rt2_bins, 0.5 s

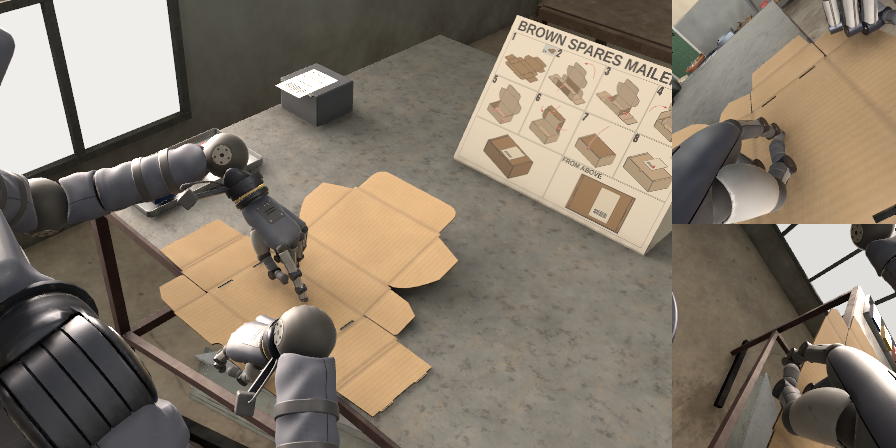R 363 -87 714, 25 8 -97, -18 98 3, 0, tips 32 78 94, 29 110 121, 5 40 64, -10 38 58, -22 38 54. L 523 52 721, 1 -17 -99, -6 98 -17, 0, tips 33 -78 94, 29 -113 120, 6 -40 64, -10 -37 59, -22 -38 54. Base. Camera -80 -682 1565, 56 56 -61, 72 -70 1

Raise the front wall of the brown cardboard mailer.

0 139 127 147 128 128 129 255 128 128 128 128 128 128 128 128 128 128 128 128 128 128 128 128 128 128 128 128 128 255 128 128 128 128 130 129 128 128 128 128 128 128 128 128 128 128 128 128
